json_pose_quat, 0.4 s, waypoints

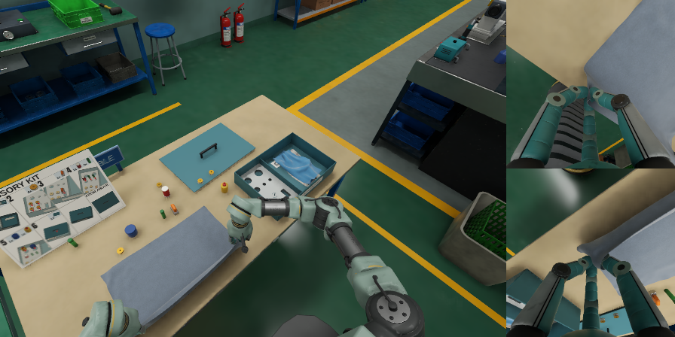R 516 -223 110, 3 0 -100, 88 48 3, 0, tips 0 -4 148, 9 4 149, -5 5 149. L 513 218 112, 7 0 -100, 95 -30 7, 1, tips 0 4 148, 8 -7 147, -8 -7 148. Base. Camera 198 76 1062, 43 -47 -77, -69 -72 5
{"right": {"position": [0.516, -0.223, 0.110], "rotation": [0.014, 0.508, 0.861, 0.009], "gripper": 0.000, "thumb": [0.000, -0.004, 0.148], "index": [0.009, 0.004, 0.149], "middle": [-0.005, 0.005, 0.149]}, "left": {"position": [0.513, 0.218, 0.112], "rotation": [0.020, 0.807, 0.589, 0.029], "gripper": 0.001, "thumb": [0.000, 0.004, 0.148], "index": [0.008, -0.007, 0.147], "middle": [-0.008, -0.007, 0.148]}, "base": [0.000, 0.000, 0.000]}

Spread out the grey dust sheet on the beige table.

{"right": {"position": [0.489, -0.224, 0.082], "rotation": [0.025, 0.492, 0.870, 0.014], "gripper": 0.009, "thumb": [0.000, 0.010, 0.140], "index": [-0.010, -0.006, 0.136], "middle": [0.013, -0.007, 0.136]}, "left": {"position": [0.486, 0.218, 0.085], "rotation": [0.038, 0.811, 0.581, 0.050], "gripper": 0.002, "thumb": [0.000, -0.009, 0.140], "index": [-0.007, 0.004, 0.137], "middle": [0.007, 0.004, 0.138]}}
